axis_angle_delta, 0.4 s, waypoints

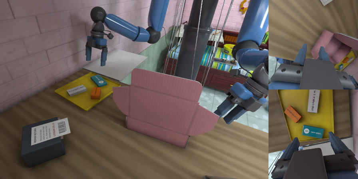R 353 -475 937, 22 -5 -97, -19 -98 0, 94. L 529 140 930, 15 -36 -92, 33 -86 38, 40. Base. Camera 992 -30 1300, -77 -26 -58, -35 93 5

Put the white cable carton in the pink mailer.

right position: 13.0 -5.0 -6.0; rotation: 0.21 0.56 -0.80 22.2; gripper: 6.5
left position: -0.1 0.1 0.0
base: 0.0 0.0 0.0
